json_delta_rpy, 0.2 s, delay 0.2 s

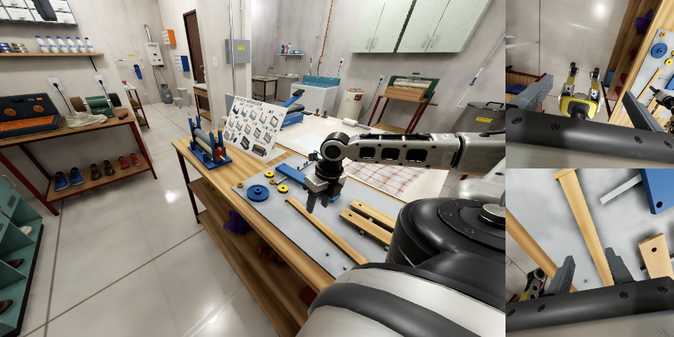R 263 -454 93, 0 0 -100, -27 -96 0, 50. L 403 15 531, 0 0 -100, 0 -100 0, 110. Base. Head -40 34. Camera 108 -57 493, 63 -53 -56, -64 -77 0

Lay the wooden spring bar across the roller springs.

{"right": {"position": {"x": -4.5, "y": -0.7, "z": -2.8}, "rotation": {"roll": 0.0, "pitch": 0.0, "yaw": 1.7}}}
